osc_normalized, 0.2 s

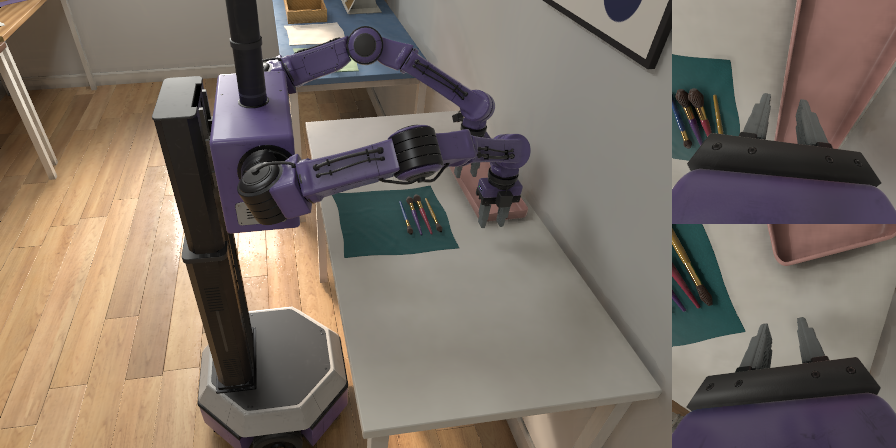R 621 -114 68, 0 0 -100, 100 -2 0, 38. L 628 112 67, 0 0 -100, 100 -2 0, 38. Base. Camera 105 -1050 893, 9 76 -64, 99 -13 -1

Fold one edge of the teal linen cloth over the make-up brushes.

[0.003, 0.000, -0.002, 0.000, 0.000, 0.000, 0.20, 0.003, 0.000, -0.002, 0.000, 0.000, 0.000, 0.20, -0.070, 0.000, 0.000]
